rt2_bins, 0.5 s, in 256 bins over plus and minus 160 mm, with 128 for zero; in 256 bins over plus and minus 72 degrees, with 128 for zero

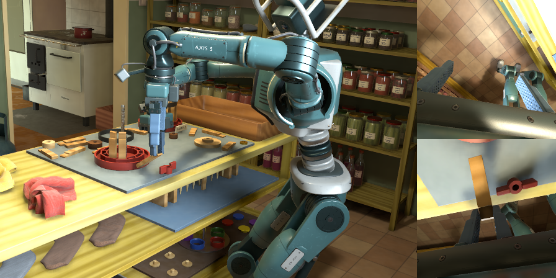R 457 -7 904, -6 12 -99, -61 -79 -6, 24. L 410 430 1100, 0 0 -100, 0 -100 0, 110. Base. Camera 286 1582 1446, 0 -96 -29, -100 -2 6

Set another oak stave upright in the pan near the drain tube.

0 152 102 143 123 129 119 203 128 128 128 128 128 128 0 128 128 128
